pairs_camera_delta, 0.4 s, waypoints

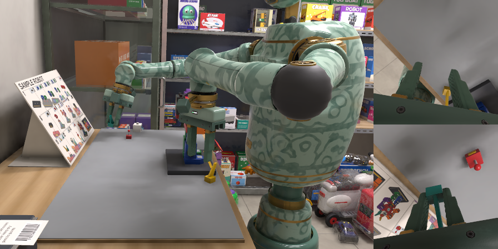R -299 -11 1329, -27 96 -1, 95 26 -18, 24. L 32 72 819, -4 97 25, -70 -21 69, 44. Base. Camera 416, 5 -97 -25

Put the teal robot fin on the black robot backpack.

R: position x=+45 y=-31 z=-46 rotation rx=+13.7 ry=-29.5 rz=-3.2 grip=-24 | L: position x=+0 y=+0 z=+0 | base forward=+0 left=+0 turn_left=+0.0
